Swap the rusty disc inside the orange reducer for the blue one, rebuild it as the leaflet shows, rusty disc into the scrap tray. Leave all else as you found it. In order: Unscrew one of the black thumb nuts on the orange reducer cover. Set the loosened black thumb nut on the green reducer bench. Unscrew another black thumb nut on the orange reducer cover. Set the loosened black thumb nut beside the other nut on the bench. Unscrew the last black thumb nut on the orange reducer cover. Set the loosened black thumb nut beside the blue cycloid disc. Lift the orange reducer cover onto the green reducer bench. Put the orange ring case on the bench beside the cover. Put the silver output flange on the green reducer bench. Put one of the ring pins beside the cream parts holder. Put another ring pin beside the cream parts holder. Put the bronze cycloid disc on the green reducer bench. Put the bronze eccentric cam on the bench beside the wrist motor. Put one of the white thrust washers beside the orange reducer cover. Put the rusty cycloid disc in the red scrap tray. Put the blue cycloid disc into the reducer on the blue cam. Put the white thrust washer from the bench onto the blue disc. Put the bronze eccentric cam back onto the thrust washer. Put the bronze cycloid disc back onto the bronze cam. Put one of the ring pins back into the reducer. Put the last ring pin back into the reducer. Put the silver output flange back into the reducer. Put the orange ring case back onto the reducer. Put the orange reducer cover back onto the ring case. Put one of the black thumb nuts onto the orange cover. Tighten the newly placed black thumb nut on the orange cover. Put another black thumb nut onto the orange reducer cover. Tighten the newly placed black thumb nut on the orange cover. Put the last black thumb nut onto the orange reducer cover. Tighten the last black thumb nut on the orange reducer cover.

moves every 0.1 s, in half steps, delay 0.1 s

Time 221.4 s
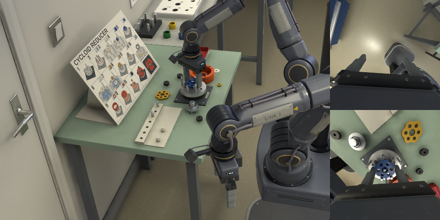C537 R500782658500600500434500575056e569688670 L514748482500600500482500598110e590681501

R499502498
R500502500
R499502503
R501502504
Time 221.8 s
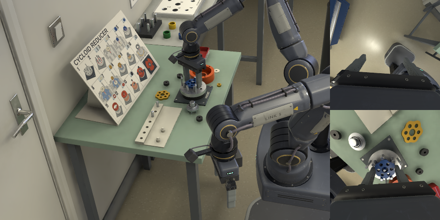C537 R500782658500600500434500575056e569688670 L514748482500600500482500598110e590681501

hold
R500500500
hold
R500500500
